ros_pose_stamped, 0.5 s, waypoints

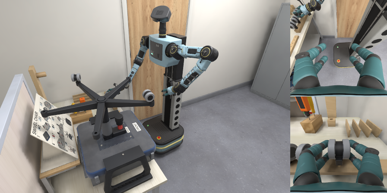R 526 -285 732, 95 -6 -30, -6 -100 1, 41, tips 19 -27 130, 19 29 131, -19 29 131, -19 -28 130. L 147 230 904, -5 -80 -60, -100 7 0, 59, tips 19 38 131, 19 -37 131, -19 -37 131, -19 37 131. Base. Camera 926 1223 1635, -42 -74 -52, -87 50 -2
right_pose: {position: {x: 0.5259, y: -0.2848, z: 0.7320}, orientation: {x: 0.805, y: -0.020, z: 0.593, w: 0.019}}
right_gripper: {position: 0.0406}
right_thumb: {thumb_x: 0.0188, thumb_y: -0.0273, thumb_z: 0.1301}
right_index: {index_x: 0.0186, index_y: 0.0295, index_z: 0.1308}
right_middle: {middle_x: -0.0186, middle_y: 0.0294, middle_z: 0.1309}
right_ring: {ring_x: -0.0186, ring_y: -0.0275, ring_z: 0.1304}
left_pose: {position: {x: 0.1466, y: 0.2300, z: 0.9045}, orientation: {x: 0.610, y: -0.654, z: 0.305, w: 0.326}}
left_gripper: {position: 0.0593}
left_thumb: {thumb_x: 0.0187, thumb_y: 0.0380, thumb_z: 0.1311}
left_index: {index_x: 0.0186, index_y: -0.0375, index_z: 0.1308}
left_middle: {middle_x: -0.0186, middle_y: -0.0374, middle_z: 0.1308}
left_ring: {ring_x: -0.0186, ring_y: 0.0375, ring_z: 0.1305}
base: {forward: 0.0000, left: 0.0000, turn_left: 0.000}

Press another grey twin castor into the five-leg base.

right_pose: {position: {x: 0.5303, y: -0.2518, z: 0.9256}, orientation: {x: 0.786, y: -0.051, z: 0.615, w: 0.042}}
right_gripper: {position: 0.0260}
right_thumb: {thumb_x: 0.0187, thumb_y: 0.0000, thumb_z: 0.1195}
right_index: {index_x: 0.0186, index_y: -0.0129, index_z: 0.1101}
right_middle: {middle_x: -0.0186, middle_y: -0.0128, middle_z: 0.1102}
right_ring: {ring_x: -0.0186, ring_y: 0.0121, ring_z: 0.1109}
left_pose: {position: {x: 0.1464, y: 0.2301, z: 0.9045}, orientation: {x: 0.610, y: -0.654, z: 0.306, w: 0.326}}
left_gripper: {position: 0.0601}
left_thumb: {thumb_x: 0.0187, thumb_y: 0.0382, thumb_z: 0.1311}
left_index: {index_x: 0.0186, index_y: -0.0385, index_z: 0.1307}
left_middle: {middle_x: -0.0186, middle_y: -0.0377, middle_z: 0.1308}
left_ring: {ring_x: -0.0186, ring_y: 0.0378, ring_z: 0.1305}
base: {forward: 0.0000, left: -0.0001, turn_left: 0.000}
